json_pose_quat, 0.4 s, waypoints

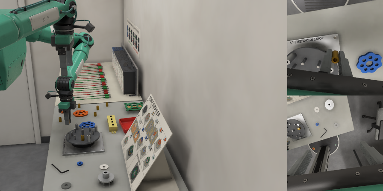R 411 -288 509, 0 0 -100, 0 -100 0, 110. L 320 131 92, -1 0 -100, 20 98 0, 15. Base. Camera 609 -1414 843, 6 93 -37, 100 -6 1
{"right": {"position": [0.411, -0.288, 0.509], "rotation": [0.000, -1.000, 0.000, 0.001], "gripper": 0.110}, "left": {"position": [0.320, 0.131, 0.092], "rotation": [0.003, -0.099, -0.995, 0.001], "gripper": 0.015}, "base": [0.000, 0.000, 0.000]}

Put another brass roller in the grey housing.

{"right": {"position": [0.410, -0.289, 0.509]}, "left": {"position": [0.363, 0.030, 0.105], "rotation": [-0.001, -0.105, -0.994, 0.002], "gripper": 0.000}}
